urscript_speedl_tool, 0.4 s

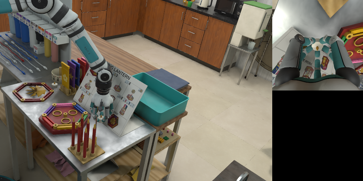R -63 825 1105, 1 100 0, -60 1 80, 30, tips 0 -24 146, 22 -7 146, 13 18 146, -14 18 146, -22 -8 146. Base. Camera 1715, 7 50 86, 99 -14 0

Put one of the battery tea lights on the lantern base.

speedl(in_tool([0.150, 0.156, -0.018, -0.02, 0.00, 0.07]), a=5)
rq_move(231)
set_thumb([0.000, 0.000, 0.000])
set_index([0.000, 0.000, 0.000])
set_middle([0.000, 0.000, 0.000])
set_ring([0.000, 0.000, 0.000])
set_little([0.000, 0.000, 0.000])
set_base([0.000, 0.000, 0.000])
